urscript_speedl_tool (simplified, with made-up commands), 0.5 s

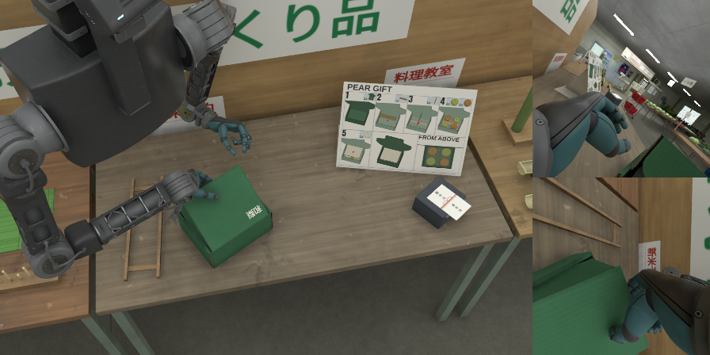R -218 1372 917, 64 74 20, -59 31 74, 49, tips 15 15 124, 20 80 125, 4 77 125, -12 74 122. L -138 1378 1079, 29 28 -91, -95 14 -26, 18, tips 15 -30 125, 24 -64 126, 7 -63 125, -10 -40 66. Base. Camera 2349, -3 82 57, 100 4 0

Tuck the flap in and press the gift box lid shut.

right: speedl(in_tool([0.009, 0.018, 0.012, 0.13, -0.01, -0.11]), a=5)
right: rq_move(166)
right: set_thumb([0.000, 0.000, 0.000])
right: set_index([0.000, 0.000, 0.000])
right: set_middle([0.000, 0.000, 0.000])
right: set_ring([0.000, 0.000, 0.000])
left: speedl(in_tool([0.000, 0.000, 0.000, 0.00, 0.00, 0.00]), a=5)
left: rq_move(206)
left: set_thumb([0.000, 0.000, 0.000])
left: set_index([0.000, 0.000, 0.000])
left: set_middle([0.000, 0.000, 0.000])
left: set_ring([0.000, 0.000, 0.000])
set_base([0.000, 0.000, 0.000])
